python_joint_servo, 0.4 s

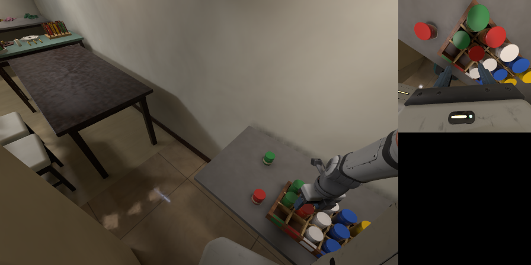R joints 11 12 140 -1 28 -37, 383 -62 158, 0 0 -100, 46 -89 0, 64. Torso joints 539. Base. Camera -3 184 773, 64 30 -71, 42 -91 0
arm.servo_j([0.187, 0.218, 2.441, -0.009, 0.483, -0.653])
arm.gripper.move(0.064)
torso.move(0.539)
base.move(0.000, 0.000, 0.000)

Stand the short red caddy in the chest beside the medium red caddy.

arm.servo_j([-0.106, 0.318, 2.401, 0.008, 0.421, -0.375])
